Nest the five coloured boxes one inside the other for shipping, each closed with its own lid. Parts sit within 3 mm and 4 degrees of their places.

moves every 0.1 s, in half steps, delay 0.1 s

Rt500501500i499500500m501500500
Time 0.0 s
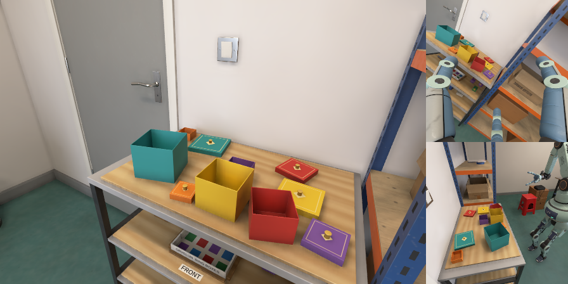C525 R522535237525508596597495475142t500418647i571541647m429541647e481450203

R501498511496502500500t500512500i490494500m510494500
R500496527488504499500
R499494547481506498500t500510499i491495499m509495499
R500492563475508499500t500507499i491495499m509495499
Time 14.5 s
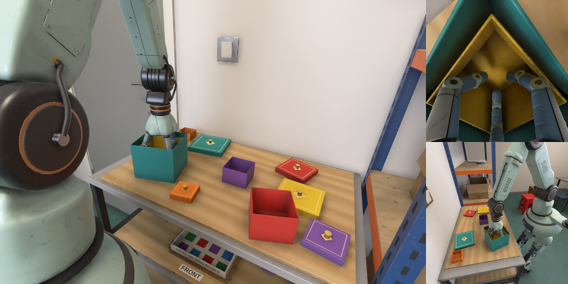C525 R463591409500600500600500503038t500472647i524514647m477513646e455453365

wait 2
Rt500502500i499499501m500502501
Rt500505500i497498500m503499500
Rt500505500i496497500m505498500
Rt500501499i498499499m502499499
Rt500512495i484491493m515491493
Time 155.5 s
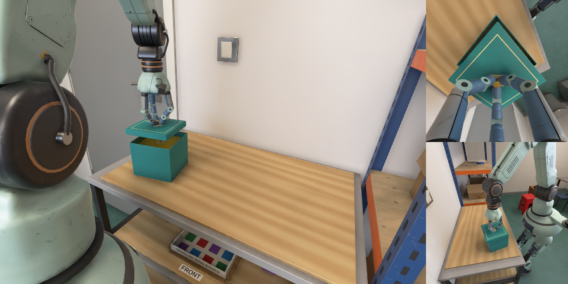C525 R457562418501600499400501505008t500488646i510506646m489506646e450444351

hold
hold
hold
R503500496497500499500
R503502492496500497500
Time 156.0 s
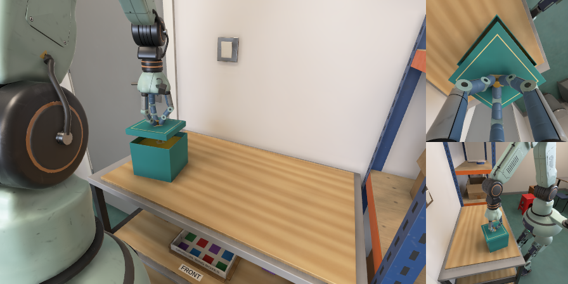C525 R457562417501600499400501504008t500488646i510506646m489506646e450444351

R504504491496500496500
R504506491496498496500
R503506492495498498500
R503504492495498498500
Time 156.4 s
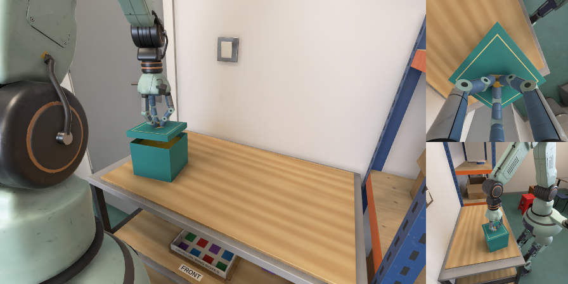C525 R458563415504600495400504503008t500488646i510506646m489506646e450444351

R504504494496500497500
R502508495
R501512497499500498500
R500512500
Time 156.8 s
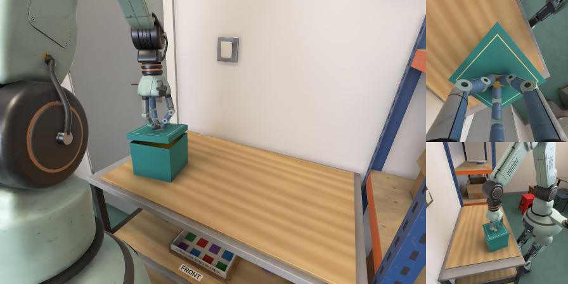C525 R459565414505600493400505503008t500488646i510506646m489506646e450445353

R500508500
R501504497
R504500494
R504498494
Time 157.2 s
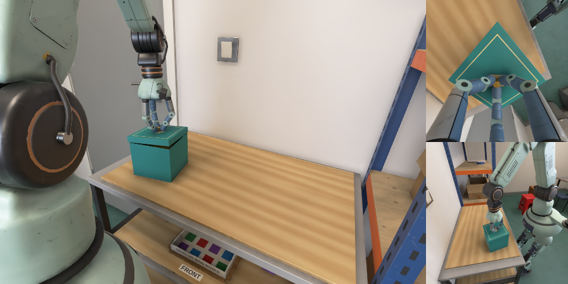C525 R459566413505600493400505502008t500488646i510506646m489506646e450445353

R502502495501500502500
R502506495506500504500
R504508494509500504500
R504510494510500506500
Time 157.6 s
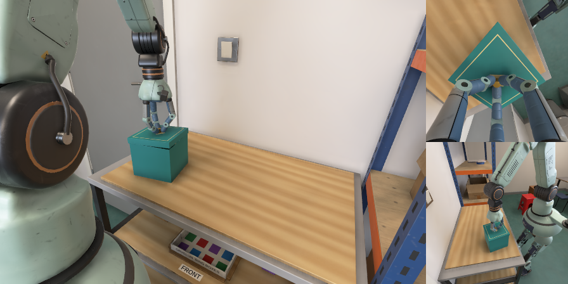C525 R460568413503600497400503502008t500488646i510506646m489506646e451444352

R501510497507500505500
R499508498
R500508500
R497508504500500500500
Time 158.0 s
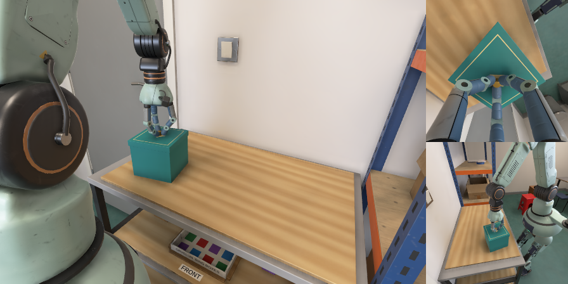C525 R460570412501600500400501502008t500488646i510506646m489506646e451444351

R496506506
R498506505
R499508503
hold
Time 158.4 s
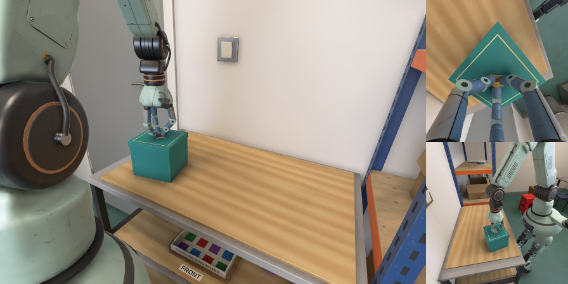C525 R460571413501600500400501503008t500488646i510506646m489506646e451445353

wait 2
Rt500508496i491495495m509493494
R498500501t500500501i499500500m501500500
R498498501t500498500i502501500m498501500
R500496500t500496500i503502500m497502500
R500496500t500490499i509505499m491505499
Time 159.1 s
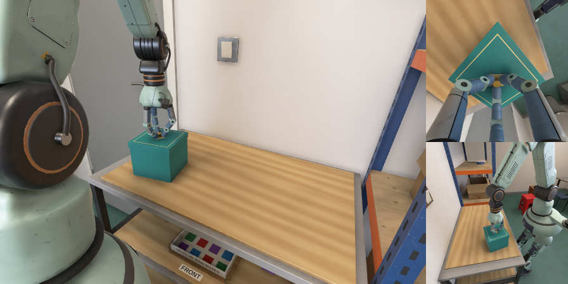C525 R459571413501600500400501502013t500485646i513507646m487507646e451445352

R500494500t500476499i520512500m481511500
R500488500t500479500m482511500
R500480500m488508501
R500462500502500499500t500497500
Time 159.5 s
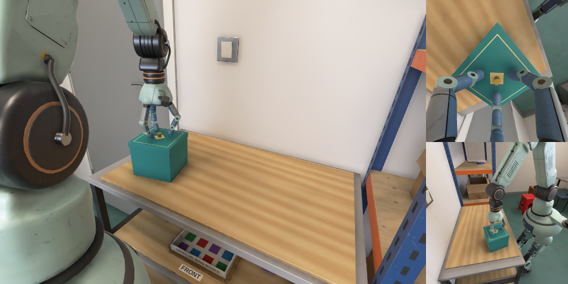C525 R459568413501600500400501502056t500462646i531518646m469518646e451444351

R500440500504500500500
R500416500511500499500
R499404498516500496500
R498396496521500496500
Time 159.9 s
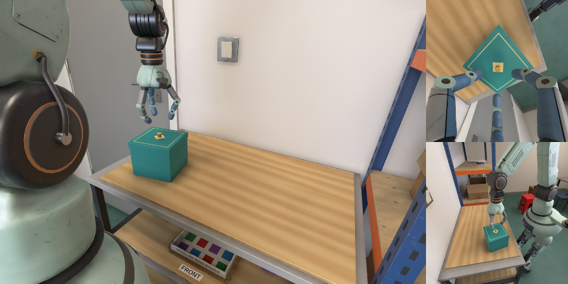C525 R459551413502600508400502503059t500462646i533519646m468519647e449438337

R500396496522500496500
R501404497521500496500
R500418500517500498500
R500440500513500498500
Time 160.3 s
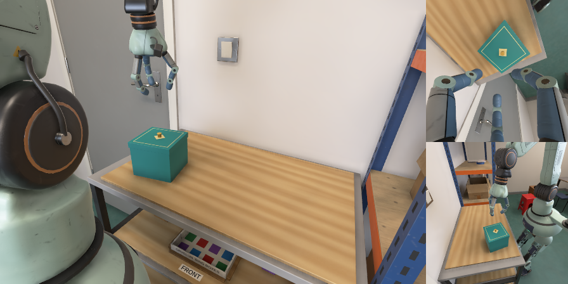C525 R459529413504597524400504503059t500462646i533519646m468519647e446434318

R500460500508500498500
R500480500
R501494502502500499500
R501500502
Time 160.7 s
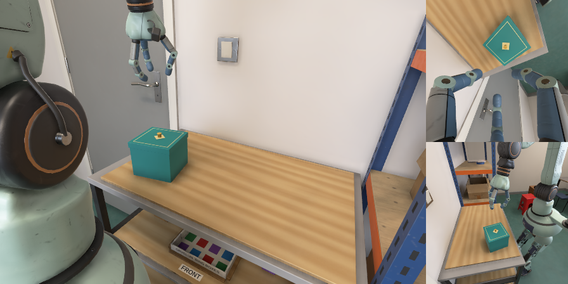C525 R460524413505596528400505503059t500462646i533519646m468519647e446434314

hold
hold
hold
hold
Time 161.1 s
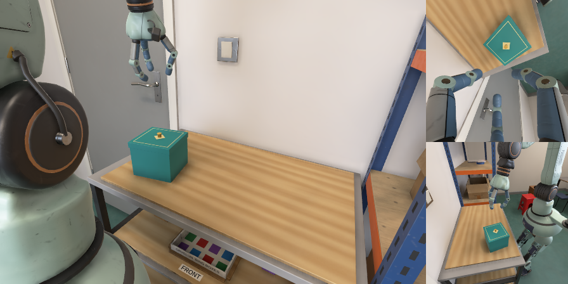C525 R460524413506596528400505503059t500462646i533519646m468519647e446434314

hold
hold
hold
hold
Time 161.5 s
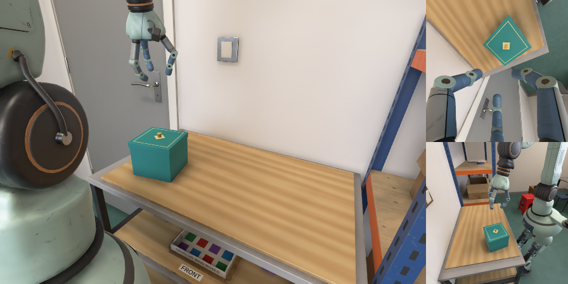C525 R460524413506596528400505503059t500462646i533519646m468519647e446434314

done
